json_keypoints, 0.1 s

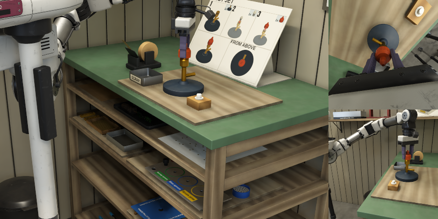R 747 -140 142, 0 0 -100, -92 -39 0, 40. Base. Camera -562 -996 556, 76 54 -37, 59 -81 2
{"arm": {"points": [747.6, -140.5, 261.8, 774.8, -128.8, 141.7, 719.8, -151.9, 141.8]}, "base": [0.0, 0.0, 0.000]}

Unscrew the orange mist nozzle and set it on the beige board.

{"arm": {"points": [748.2, -141.3, 263.3, 762.8, -121.5, 143.2, 731.4, -160.0, 143.3]}, "base": [0.1, 0.0, 0.000]}
